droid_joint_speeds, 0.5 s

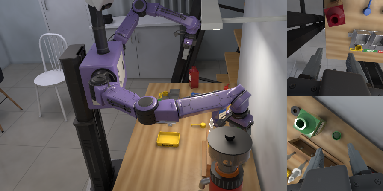R joints 87 47 101 53 -57 -104 0, 658 -402 166, 16 14 -98, 63 -78 -1, 54. L joints 147 32 20 90 -10 -98 33, 496 321 233, -21 6 -98, -25 -97 0, 54. Torso joints 706. Base. Camera 370 -1279 905, -9 86 -51, 99 5 -10

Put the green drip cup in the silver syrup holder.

[-0.25, -0.08, -0.01, -0.16, -0.08, 0.36, -0.45, 0.43, 0.00, 0.00, 0.00, 0.00, 0.01, -0.01, 0.00, 0.43, -0.003, 0.000, 0.000, 0.000]
